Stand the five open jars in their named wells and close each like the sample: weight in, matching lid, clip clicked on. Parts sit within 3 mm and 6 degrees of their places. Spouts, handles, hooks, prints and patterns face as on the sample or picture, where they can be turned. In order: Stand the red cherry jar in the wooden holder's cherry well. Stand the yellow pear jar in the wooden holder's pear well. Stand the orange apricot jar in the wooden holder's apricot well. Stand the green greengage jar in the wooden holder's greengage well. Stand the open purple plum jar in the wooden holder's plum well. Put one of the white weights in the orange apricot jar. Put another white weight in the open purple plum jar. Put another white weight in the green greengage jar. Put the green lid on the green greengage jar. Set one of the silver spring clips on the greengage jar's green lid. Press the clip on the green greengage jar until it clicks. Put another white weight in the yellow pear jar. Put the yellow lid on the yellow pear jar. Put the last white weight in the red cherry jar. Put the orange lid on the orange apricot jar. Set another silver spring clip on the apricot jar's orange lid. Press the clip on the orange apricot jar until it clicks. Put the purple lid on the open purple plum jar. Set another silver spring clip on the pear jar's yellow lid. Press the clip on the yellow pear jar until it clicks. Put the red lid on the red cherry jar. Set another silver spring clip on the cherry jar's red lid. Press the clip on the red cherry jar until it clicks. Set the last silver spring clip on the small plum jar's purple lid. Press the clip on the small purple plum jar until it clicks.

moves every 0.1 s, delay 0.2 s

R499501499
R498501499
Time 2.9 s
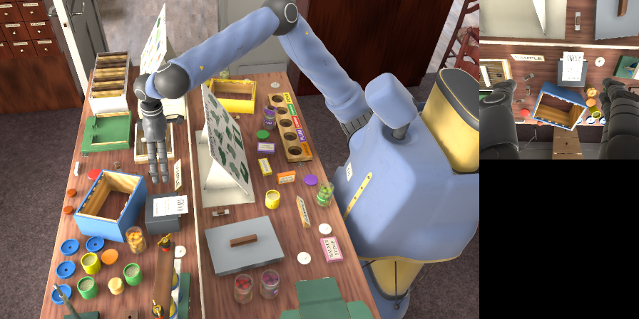C546 R437728476500600500509500400152t500408677i515590678m485590678e524647543

R498502499
hold
Re509488514
hold
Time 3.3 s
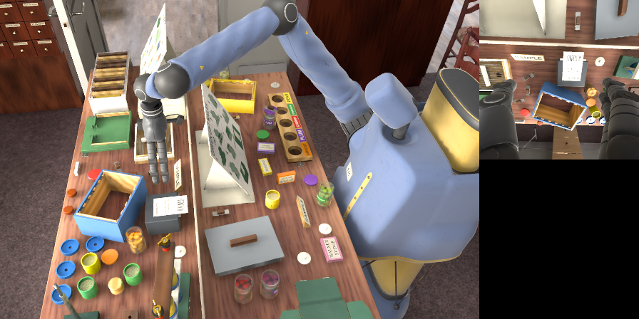C546 R437728476500600500509500400152t500408677i515590678m485590678e524647543

Re507485516
Re506486516
Re506484517
R499503498e506485517
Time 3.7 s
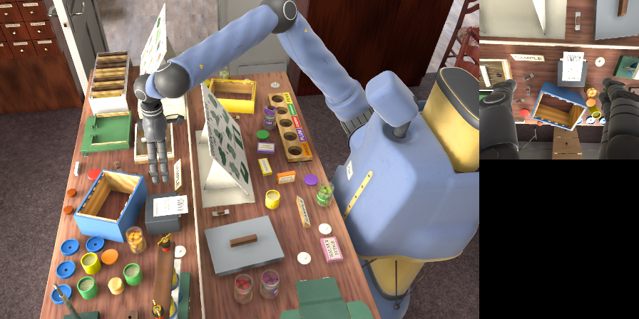C546 R437728476500600500509500400152t500408677i515590678m485590678e522645544

Re505484517
Re505484517
Re504483518
Re504482519
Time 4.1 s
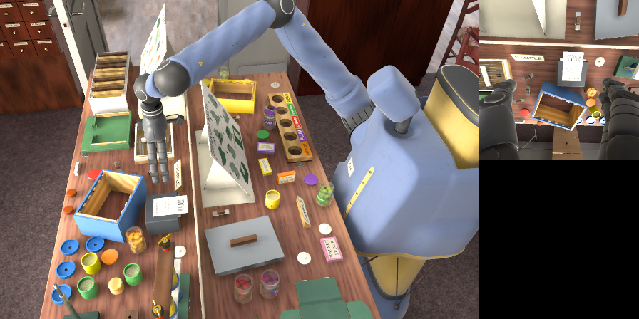C546 R437728476500600500509500400152t500408677i515590678m485590678e520642547

Re503481519
Re503481519
Re502481519
Re502481519
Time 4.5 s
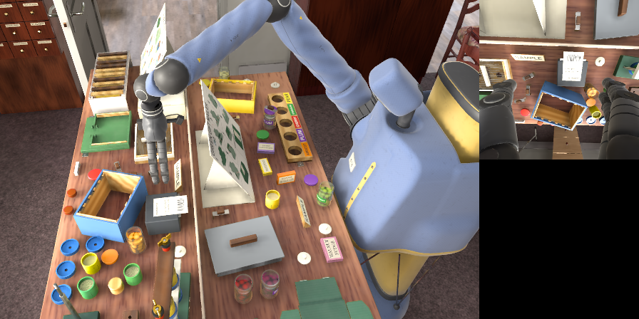C546 R437728476500600500509500400152t500408677i515590678m485590678e518638549

Re502480519
Re501480519
Re501479518
Re501479518
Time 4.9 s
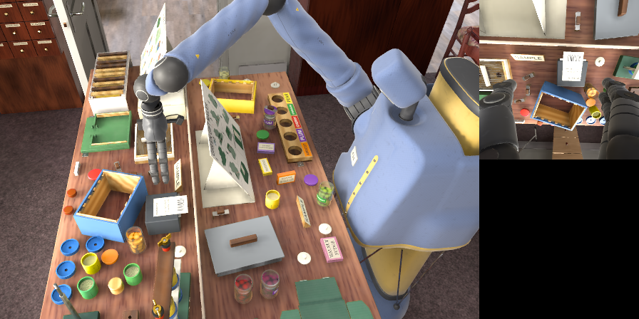C546 R437728476500600500509500400152t500408677i515590678m485590678e514634552

Re501479518
Re500479518
Re500479517
Re501479517
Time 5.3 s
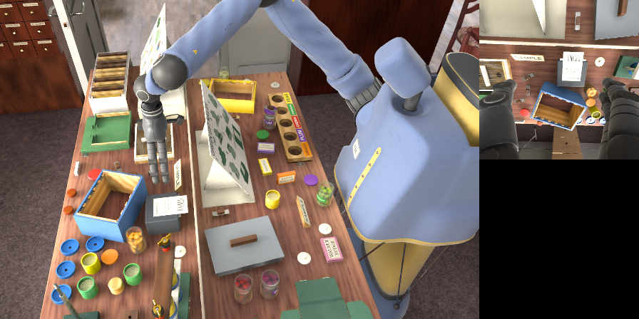C546 R437728476500600500509500400152t500408677i515590678m485590678e510629555

Re501480516
Re501480516
R499502499e501480515
Re501480515
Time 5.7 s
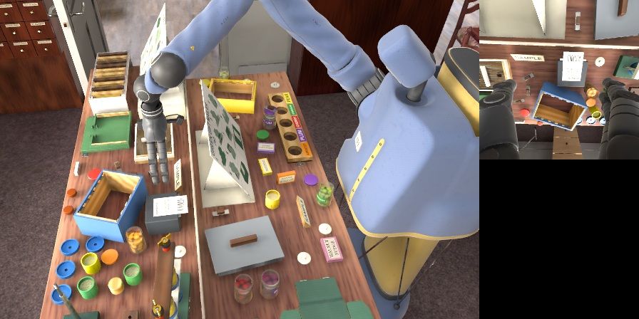C546 R437728476500600500509500400152t500408677i515590678m485590678e507624556

Re501480515
Re501479514
Re501479514
Re501480514
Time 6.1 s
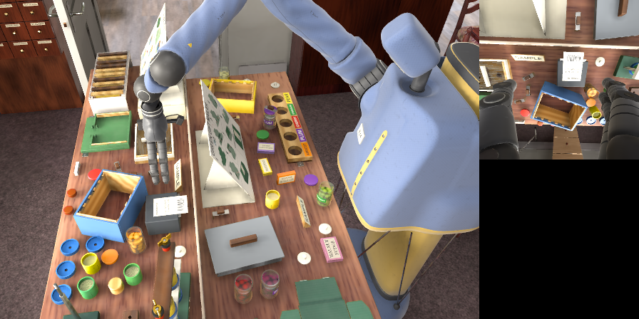C546 R437728476500600500509500400152t500408677i515590678m485590678e503619558

Re501480514
Re501480513
Re501480513
Re501480512
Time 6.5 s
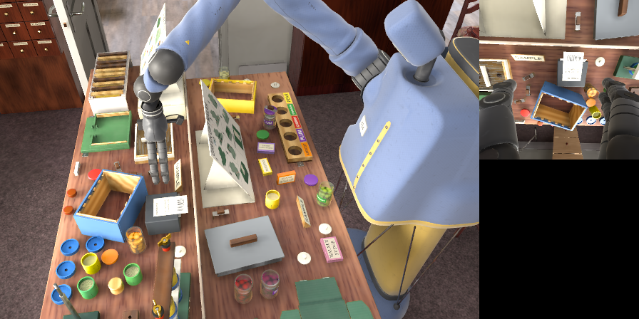C546 R437728476500600500509500400152t500408677i515590678m485590678e500615559

Re501480512
Re501480512
Re501480512
Re501480512
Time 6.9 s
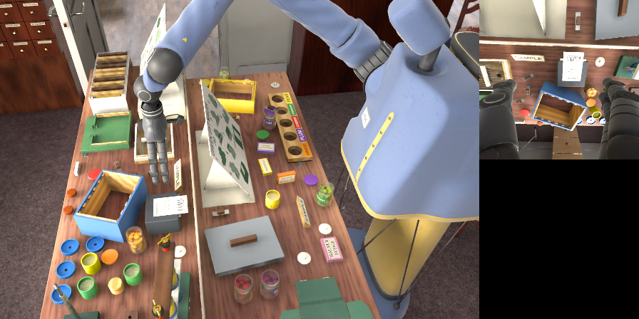C546 R437728476500600500509500400152t500408677i515590678m485590678e497611559

Re501480512
Re500480511
Re500480511
Re500479511
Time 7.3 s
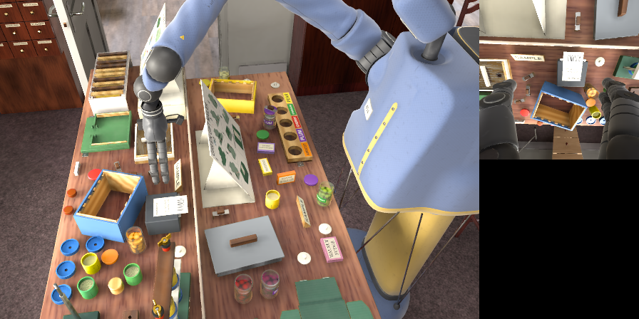C546 R437728476500600500509500400152t500408677i515590678m485590678e494607559

Re500479510
Re500479510
Re501480510
Re502481510
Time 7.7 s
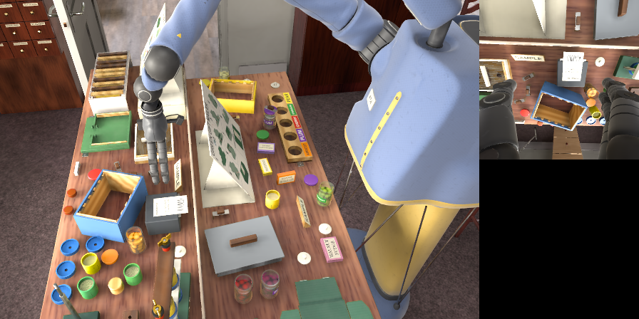C546 R437728476500600500509500400152t500408677i515590678m485590678e491602559

R499501498e502482510
Re502483510
Re503483510
Re503484510
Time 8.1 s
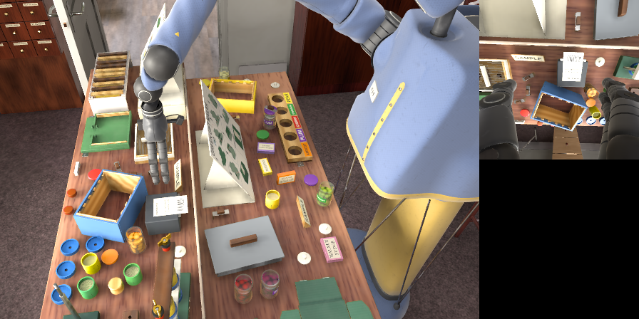C546 R437728476500600500509500400152t500408677i515590678m485590678e489599558

Re503484510
Re503484510
hold
R499501499e504485510
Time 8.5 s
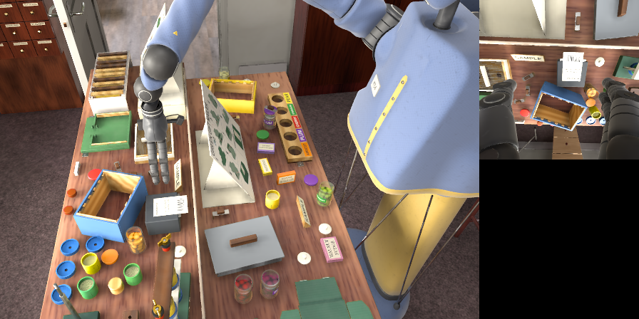C546 R437728476500600500509500400152t500408677i515590678m485590678e487597558

Re504486510
R498500499
Re505488510
hold
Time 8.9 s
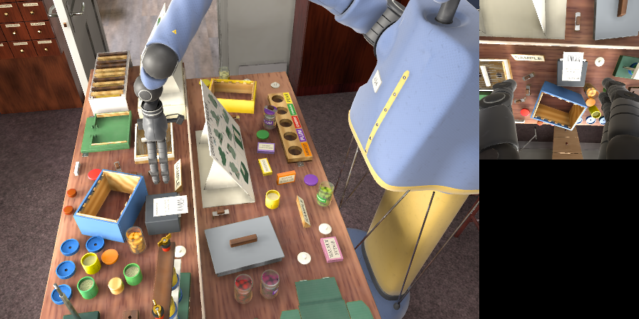C546 R437728476500600500509500400152t500408677i515590678m485590678e486596558

hold
hold
hold
hold
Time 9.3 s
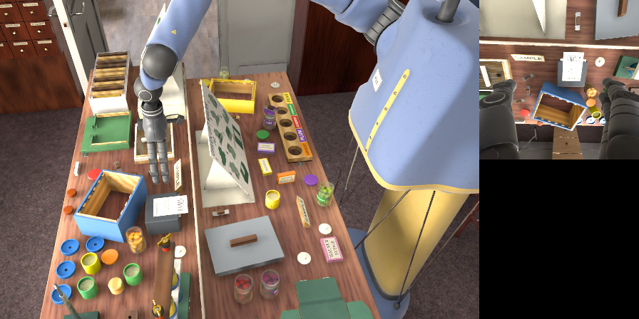C546 R437728476500600500509500400152t500408677i515590678m485590678e486595558

hold
Re505487510
Re504486509
R499503498e503485509
Re502485509
R498502499e502484509
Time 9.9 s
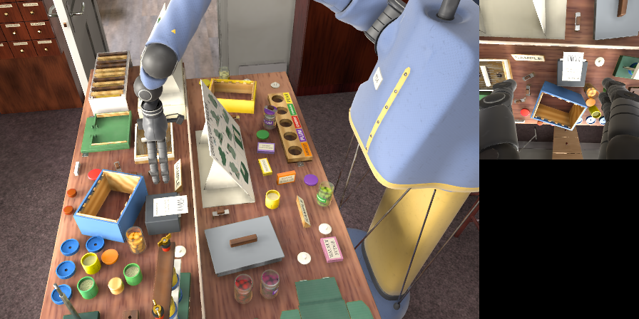C546 R437728476500600500509500400152t500408677i515590678m485590678e485594558

Re502483509
Re501483509
Re500482508
Re500481508
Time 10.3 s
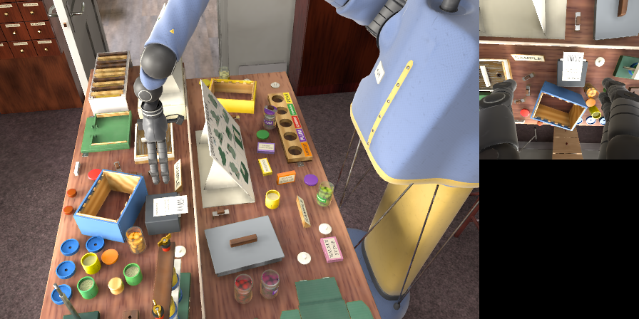C546 R437728476500600500509500400152t500408677i515590678m485590678e484592557

Re500481508
Re500482508
Re500482508
Re500482508
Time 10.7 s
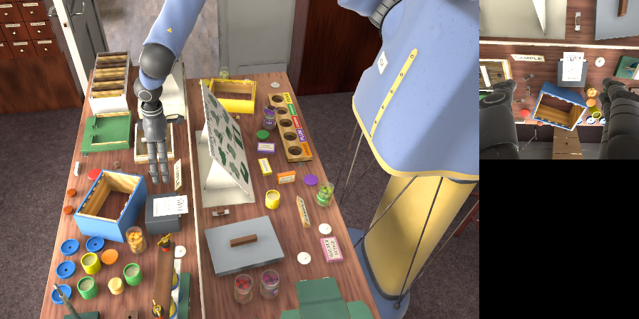C546 R437728476500600500509500400152t500408677i515590678m485590678e481589556

Re500482508
Re500481507
Re500481507
Re500482507
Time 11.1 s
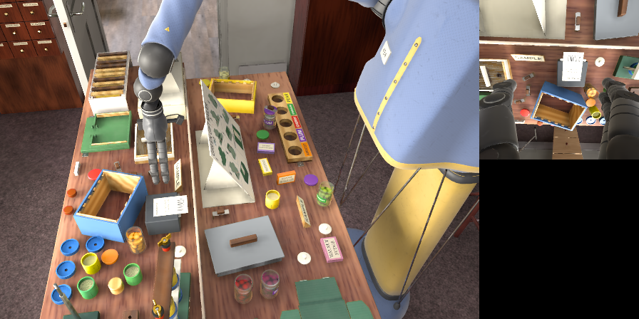C546 R437728476500600500509500400152t500408677i515590678m485590678e479586555

Re500482507
Re500481507
Re500481507
Re500482507
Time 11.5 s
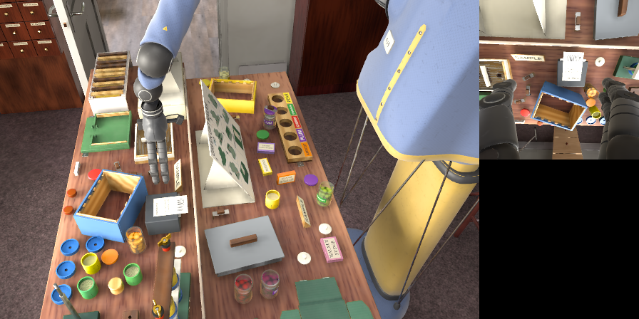C546 R437728476500600500509500400152t500408677i515590678m485590678e478583554

R499501499e501484508
Re502485509
hold
hold
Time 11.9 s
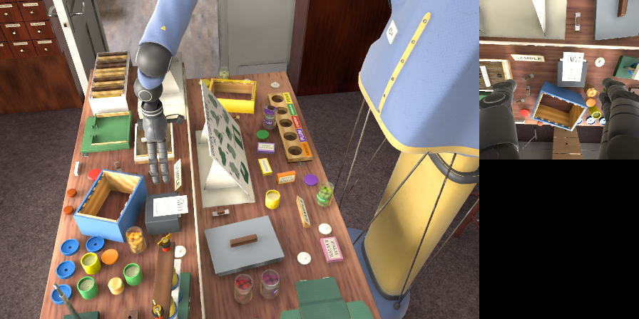C546 R437728476500600500509500400152t500408677i515590678m485590678e476581553

hold
R501498499500494500500t500507500i500493500m500493500e503490515
R503495499500487500500t500512500i500488500m500488500e502495521
R504494499500479500500t500511500i500489500m500489500e501502527
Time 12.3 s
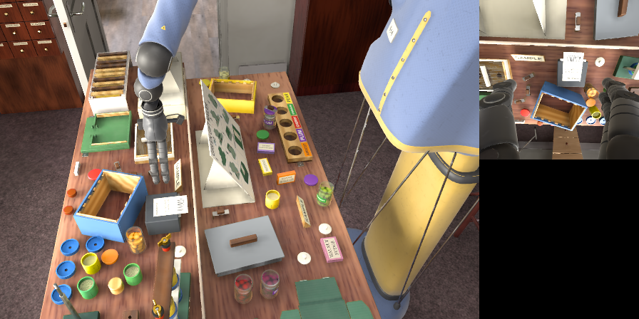C546 R437727476500600500512500401152t500410677i515588678m485588678e476581554

R504495500501474500500t500509499i500490499m500490499e500507526
R503495500501471499500t500507499i500489499m500489499e502497519
R503494499501471499500t500506500i500489500m500489500e505482510
R504495498500472500500t500506500i500488500m500488500e507474506
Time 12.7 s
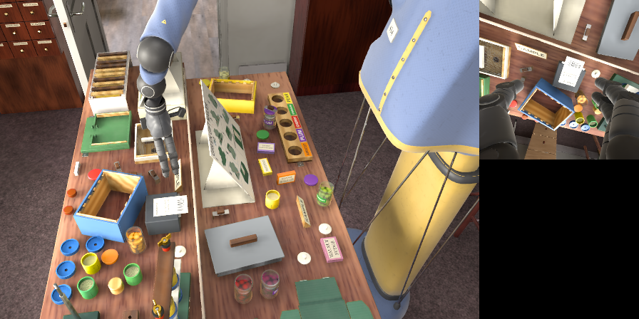C546 R439724477500600500546500411126t500424677i515572678m485572678e476586560

R504495498500472500500t500507500i500488500m500488500e506480511
R504494499501477499500t500508500i500488500m500488500e504490516
R503495501501483499500t500508500i500488500m500488500e504491516
R501498500500491500500t500509500i500488500m500488500e504489512
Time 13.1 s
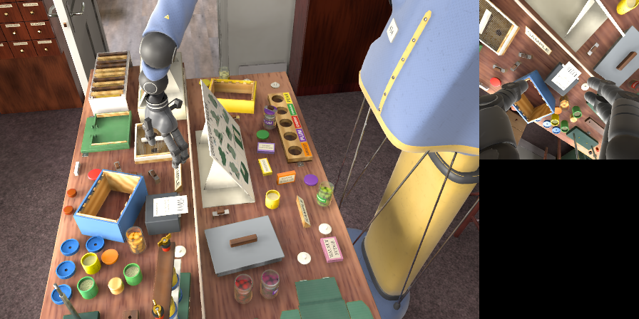C546 R442721476500600500577500436103t500432677i515558678m485558678e477582560

R499501499500497500500t500509500i500488500m500488500
Rt500510500i500495500m500495500
Rt500510500i500496500m500496500
Rt500510500
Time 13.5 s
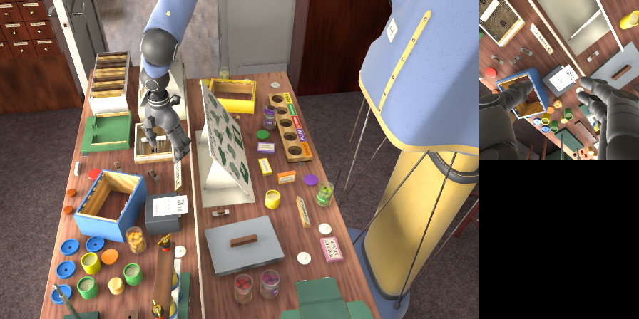C546 R442720477500600500582500442079t500443677i515545678m485545678e477582561

Rt500501500i500497500m500497500
R498502498t500509499i500490499m500490499
R497503498t500501500i500499500m500499500
Rt500513498i500493499m500493499
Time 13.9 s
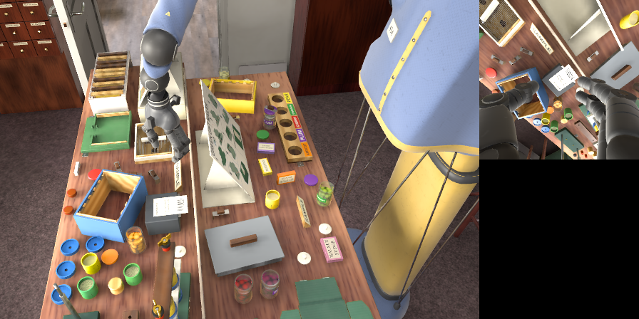C546 R442720477500600500582500442067t500451677i515541678m485541678e477582561

R498503498t500502500i500504500m500504500
hold
hold
B500502501
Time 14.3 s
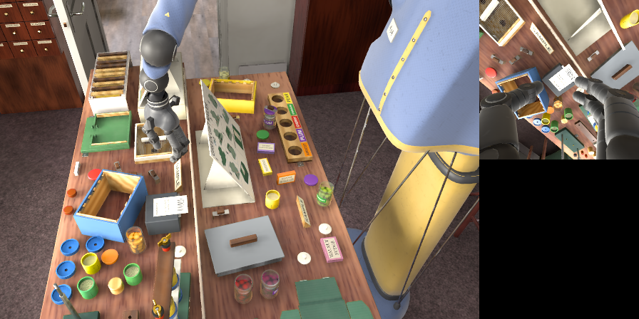C546 R442720477500600500582500442060t500458676i515540678m485540678e477583561

B500510508
B500523520
B499537532
B498549541
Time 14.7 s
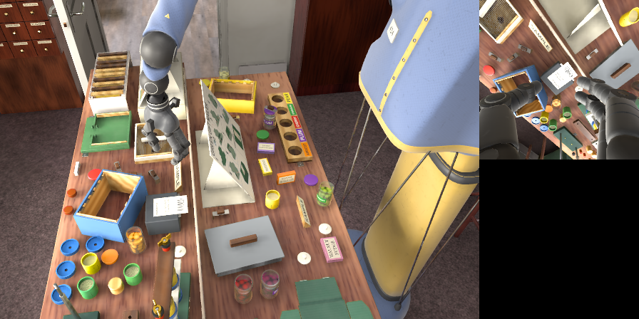C546 R443720468500600499583500444063t500457676i515542678m485542678e475583552

B498557548
B498561552
B498560551
B498556548
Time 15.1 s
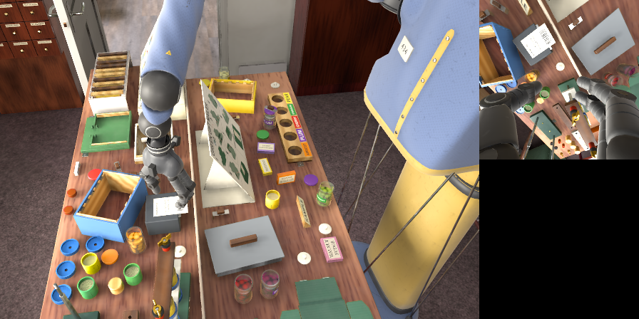C546 R451721418500600500590500456063t500457676i515542678m485542678e472582507

B498548541
B499536531
B500522519
hold
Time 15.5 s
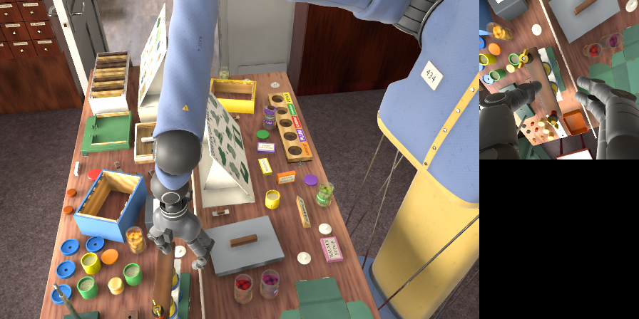C546 R464720377500600501594501467063t500457676i515542678m485542678e474582469

hold
hold
hold
hold
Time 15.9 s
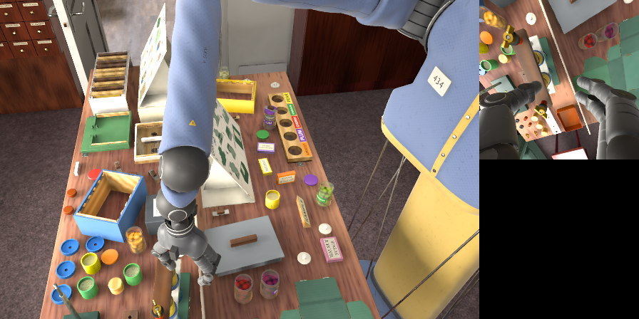C546 R465720374500600500595500468063t500457676i515542678m485542678e474582464

hold
R503506500500498500500
R507511505500495500500
R512516507500485500500
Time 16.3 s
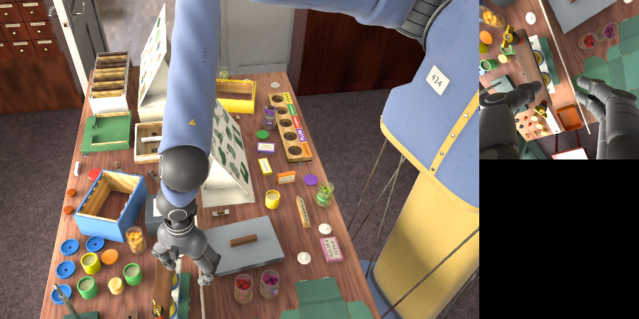C546 R466721373500600500595500469063t500457676i515542678m485542678e474583464

R516519506500475500500
R515518505500470500500e503487503
R513516503501468499500e500493508
R511514503501468499500e497501513
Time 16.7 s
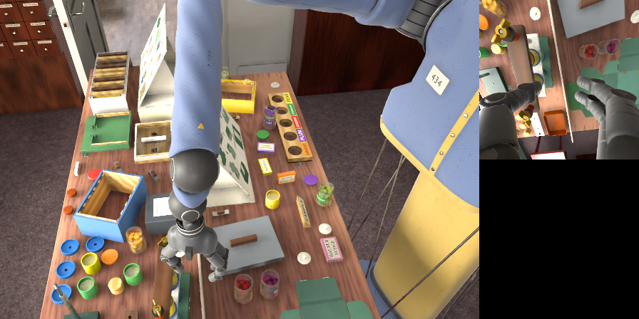C546 R472728377499600500600501500063t500457676i515542678m485542678e474583464

R510515504500468499500
R510514505500468500500e498498512
R511513504500468500500e497502513
R511514503500468500500
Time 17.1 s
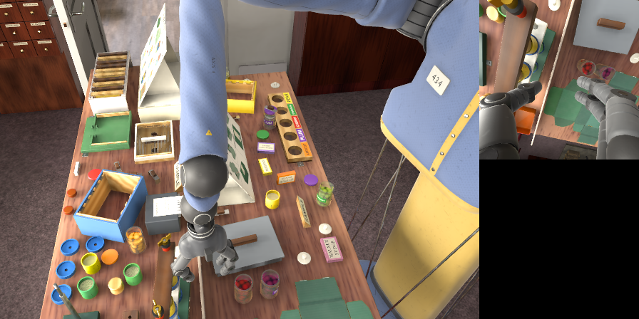C546 R477733379500600500589500546063t500457676i515542678m485542678e473587465

R511514504501468500500
R511514503501468500500e498501509
R511514503500468499500e497504512
R510515505500468499500e498500510
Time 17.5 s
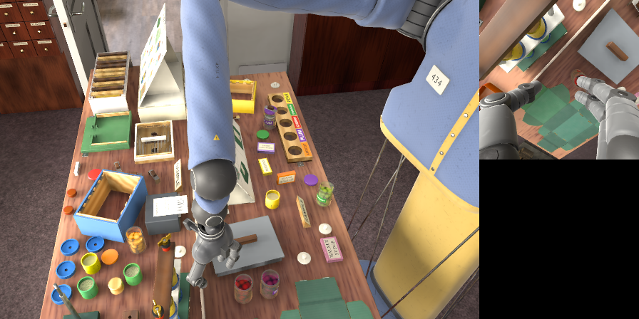C546 R482738381499600500558500581063t500457676i515542678m485542678e472590465

R510514505500468500500e497504512
R511514504500468500500e498505509
R511514503500468500500
R511514503500468500500e499500506
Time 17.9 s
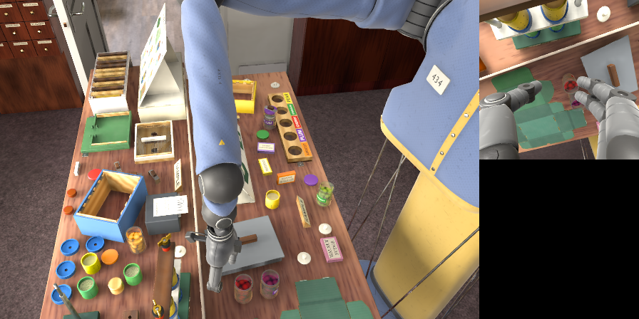C546 R487743384500600500515500599063t500457676i515542678m485542678e471595467

R511514504501468499500e494517518
R511514505501468499500e494521519
R510515504500468500500e497508511
R512517504500467500500e500500501
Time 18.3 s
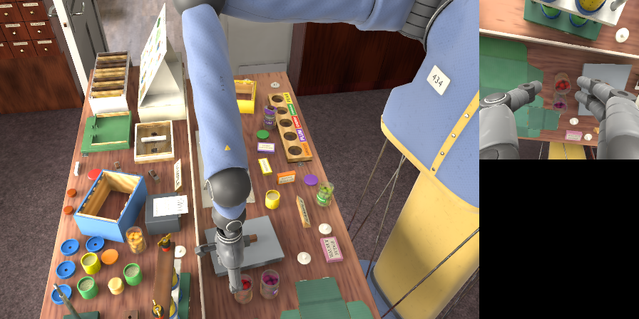C546 R492748386500600500468500595063t500457676i515542678m485542678e470603470

R514520504500470500500e498510507
R515525505500478500500e497519510
R513526506500488500500e498516507
R509522504500495500500
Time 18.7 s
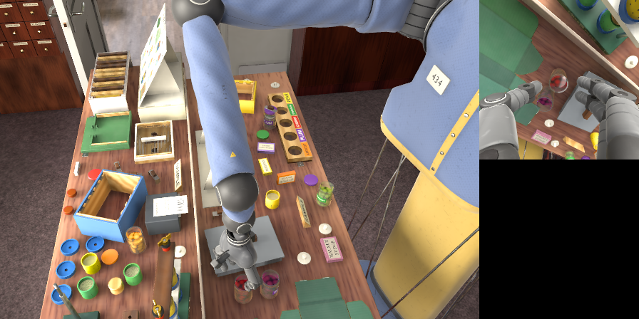C546 R498756388500600500432500574063t500457676i515542678m485542678e469610470

R504516501
hold
hold
hold
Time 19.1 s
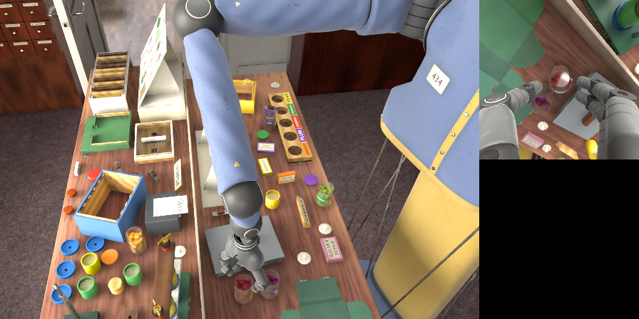C546 R500762390500600500429500571063t500457676i515542678m485542678e469615470

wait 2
R499506499
R499511500
R499518501
R498522500
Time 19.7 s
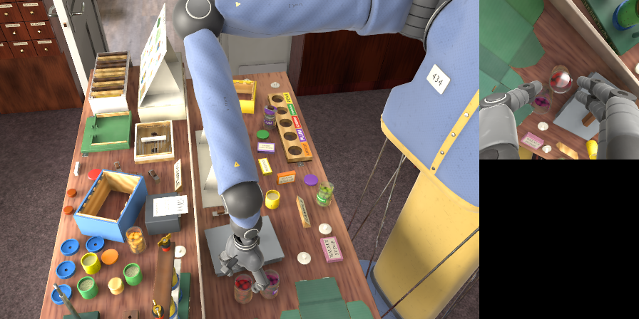C546 R500763390500600500429500571063t500457676i515542678m485542678e469616470

R499522499e499522511
R500518498e499521512
R500513500e499511510
R499508498e500502504
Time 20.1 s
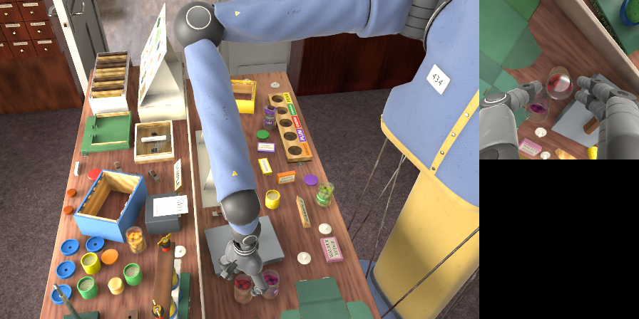C546 R500771390500600500429500571063t500457676i515542678m485542678e469625471

Re499497505
hold
hold
R499502499t500504500i500496500m500496500
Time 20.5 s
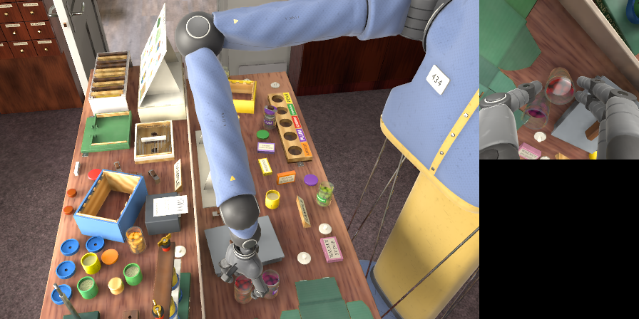C546 R500773390500600500429500571063t500457676i515542678m485542678e469627472

hold
Rt500505500i500496500m500496500
Rt500505500i500496500m500496500
Rt500505500i500496500m500496500
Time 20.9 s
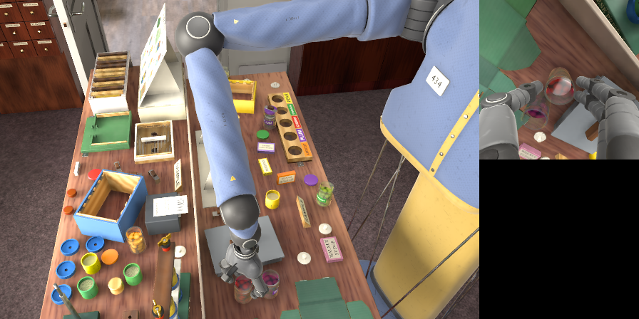C546 R500774390500600500429500571057t500460676i515539678m485539678e469627472

Rt500505500i500496500m500496500
Rt500505500i500496500m500496500
Rt500499500i500501500m500501500
Rt500509498i500493499m500494499
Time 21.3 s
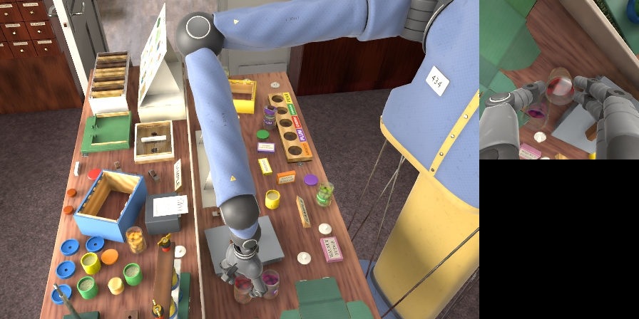C546 R500773390500600500429500571047t500465677i515535678m485535678e469627472

Rt500520494i500485497m500485497
Rt500527490i500479494m500479494
hold
Rt500527491i500478494m500479494
Rt500526491
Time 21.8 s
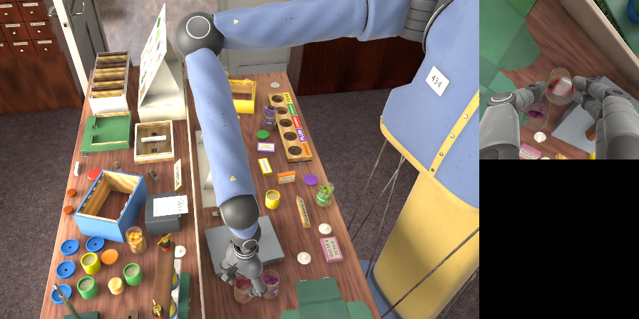C546 R500774390500600500429500571044t500468676i515534678m485534678e469627472

hold
R499501499
R499496499
R499490499
R500480503
R502471511
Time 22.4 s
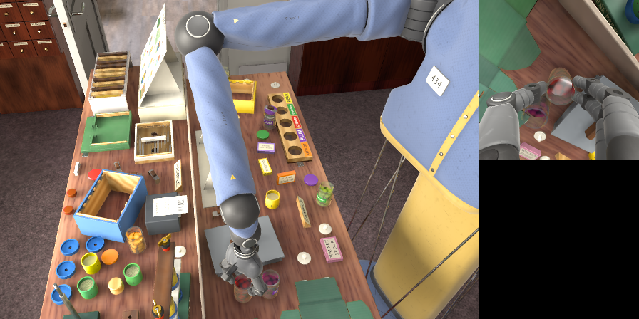C546 R500771390500600500429500571043t500468676i515534678m485534678e469626472

R504470525501501500500
R505476538501502499500
R507483547501504499500
R508487551500507499500e499483553
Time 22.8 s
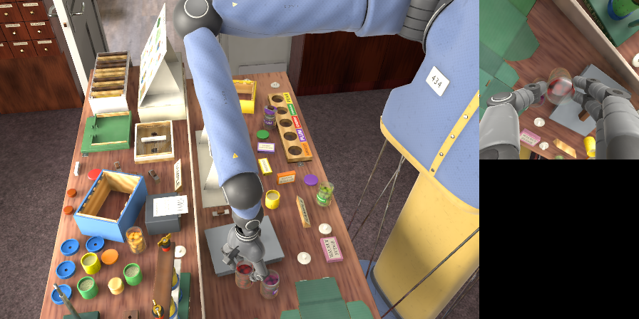C546 R502759401500600500430500572043t500468676i515534678m485534678e468617484

R508489553500510500500e500484556
R508490553501512500500e504486557
R509495553501513499500e506492558
R508495553501515499500e509493561
